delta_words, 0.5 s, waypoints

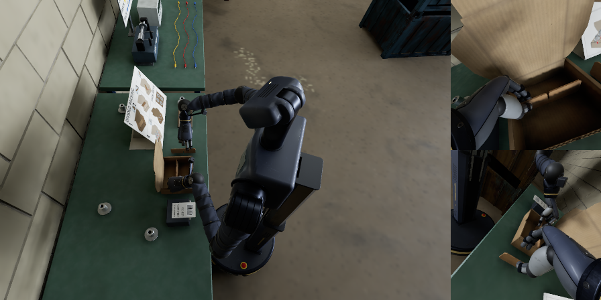R -125 1186 756, 0 100 -7, 6 -7 -100, 33, tips 15 21 124, 23 68 126, 6 70 125, -10 41 66, -21 39 59. L -181 1234 542, -6 95 32, 99 3 11, 0, tips 15 -41 124, 24 -54 125, 7 -54 125, -10 -43 56, -22 -42 51. Base. Camera 1284, 6 85 52, 100 -7 0

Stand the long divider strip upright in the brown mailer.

R left 1 down 11 close 14t500511499i500493499m500494499r500500500l500500500 L right 1 down 5 near 1 tipright 1t502487496i498507497m499507497r500500500l500500500 B500500500
